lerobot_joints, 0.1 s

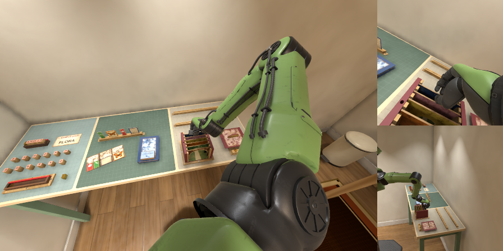R joints -57 114 125 -52 144, 416 -384 97, 15 7 -99, 84 -54 9, 7, tips 15 36 123, 24 58 125, 6 58 125, -10 42 56. Torso joints 724. Base. Head -43 49. Camera 107 -54 676, 48 -45 -76, -68 -73 0
{"j1.pos": -56.7, "j2.pos": 113.7, "j3.pos": 124.9, "j4.pos": -51.9, "j5.pos": 144.3, "grip.pos": 7, "thumb_x.pos": 15.0, "thumb_y.pos": 35.9, "thumb_z.pos": 123.0, "index_x.pos": 24.2, "index_y.pos": 58.1, "index_z.pos": 125.2, "middle_x.pos": 6.2, "middle_y.pos": 58.2, "middle_z.pos": 125.3, "ring_x.pos": -10.0, "ring_y.pos": 42.0, "ring_z.pos": 56.0, "t1.pos": 724.0, "forward.pos": 0.0, "left.pos": 0.0, "turn_left.pos": 0.0, "pan.pos": -43.2, "tilt.pos": 49.1}

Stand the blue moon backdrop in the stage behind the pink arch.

{"j1.pos": -56.6, "j2.pos": 113.0, "j3.pos": 125.3, "j4.pos": -52.2, "j5.pos": 143.5, "grip.pos": 19, "thumb_x.pos": 14.9, "thumb_y.pos": 25.0, "thumb_z.pos": 126.0, "index_x.pos": 24.1, "index_y.pos": 57.7, "index_z.pos": 125.1, "middle_x.pos": 6.2, "middle_y.pos": 57.8, "middle_z.pos": 125.3, "ring_x.pos": -10.0, "ring_y.pos": 41.7, "ring_z.pos": 55.9, "t1.pos": 730.5, "forward.pos": 0.0, "left.pos": 0.0, "turn_left.pos": 0.0, "pan.pos": -43.2, "tilt.pos": 49.1}
